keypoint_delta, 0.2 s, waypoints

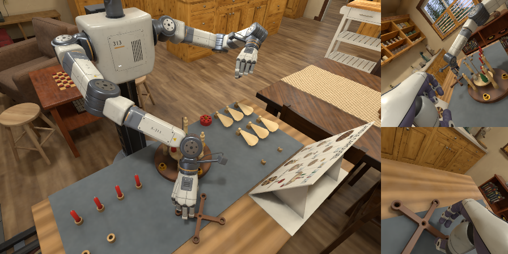R 9 689 347, 0 100 0, -16 0 -99, 27, tips 15 26 125, 24 67 125, 6 68 125, -10 40 66, -21 39 60. L 206 456 795, -17 91 -37, 37 41 83, 18, tips 17 -24 107, 17 -70 108, 7 -44 74, -10 -40 66, -21 -39 59. Base. Camera 746, 1 68 74, 100 -2 0

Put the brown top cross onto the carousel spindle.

R502505495503500503497500495t500500500i500500500m500500500r500500500l500500500 L500500500501502504498498497t500500500i499500499m500500499r500500500l500500500
